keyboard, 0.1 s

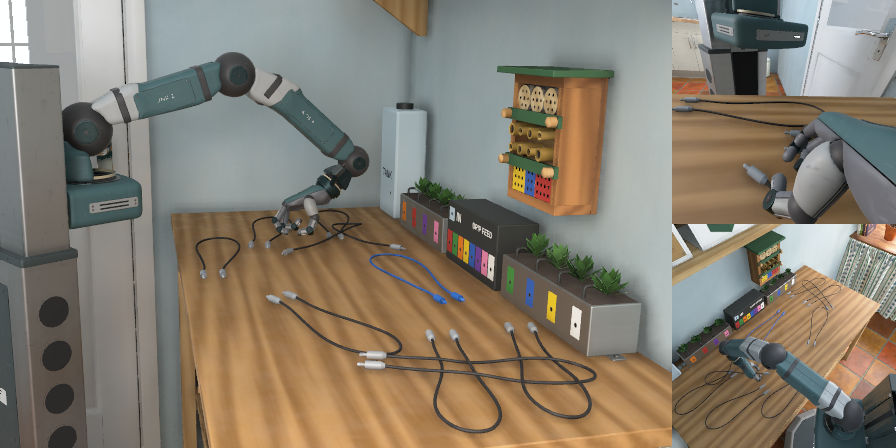R -94 446 1809, -13 83 -54, -96 2 27, 10, tips 17 30 106, 18 65 108, 6 43 74. Base. Camera 479, 0 22 97, 100 -2 0

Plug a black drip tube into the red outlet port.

> f1 x1
